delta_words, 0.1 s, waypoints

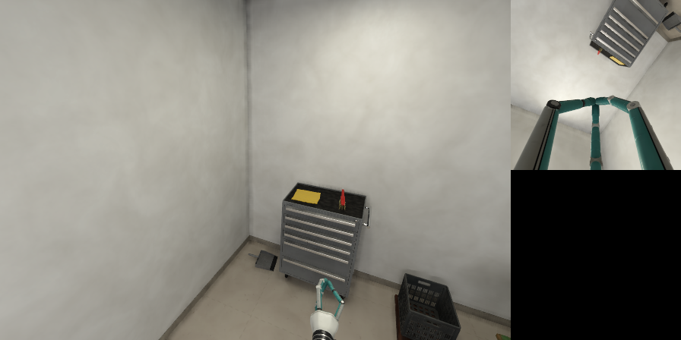R 264 701 642, 32 0 95, -95 3 32, 0, tips 0 -6 199, 4 2 200, -5 2 200. Base. Camera 1984, 0 36 93, 100 0 0

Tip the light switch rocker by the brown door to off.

R right 0 tipaway 0 open 1t500505499i494496497m506496497 B487503519
